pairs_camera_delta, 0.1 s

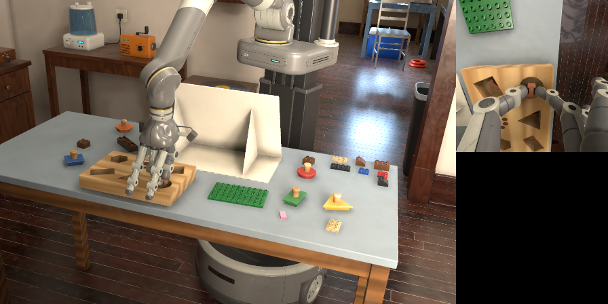R -183 67 1323, -4 91 41, -39 36 -85, 14, tips 0 -21 176, 30 115 165, 0 16 178, -30 115 165. Camera 677, 5 -91 -41

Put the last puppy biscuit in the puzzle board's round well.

position x=+0 y=+0 z=+0 rotation rx=+0.0 ry=+0.0 rz=+0.1 grip=-14 thumb thumb_x=+0 thumb_y=+2 thumb_z=-1 index index_x=+0 index_y=+0 index_z=+0 middle middle_x=+0 middle_y=-3 middle_z=-1 ring ring_x=+0 ring_y=+4 ring_z=-3
